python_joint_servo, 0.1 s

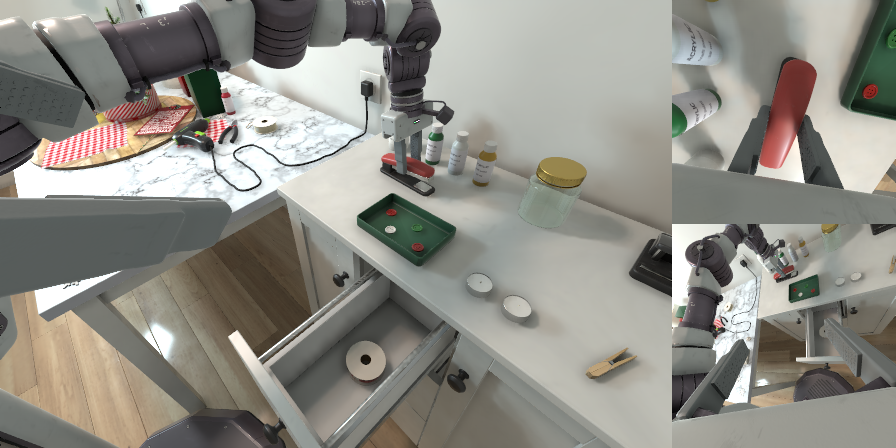R joints 117 24 -58 141 -65 4 -2, 324 89 1170, 24 75 -62, 80 -51 -31, 104. L joints 98 50 -128 34 -70 36 -148, 540 584 835, 10 -10 -99, -74 -68 0, 35. Torso joints 648. Camera 444 -39 1243, -10 73 -68, 100 7 -7
right.servo_j([2.050, 0.426, -1.019, 2.469, -1.126, 0.065, -0.040])
right.gripper.move(0.104)
left.servo_j([1.704, 0.864, -2.232, 0.588, -1.223, 0.629, -2.587])
left.gripper.move(0.035)
torso.move(0.648)

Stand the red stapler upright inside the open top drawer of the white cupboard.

right.servo_j([2.052, 0.427, -1.017, 2.473, -1.126, 0.066, -0.035])
left.servo_j([1.789, 0.919, -2.172, 0.696, -1.292, 0.530, -2.547])
left.gripper.move(0.000)
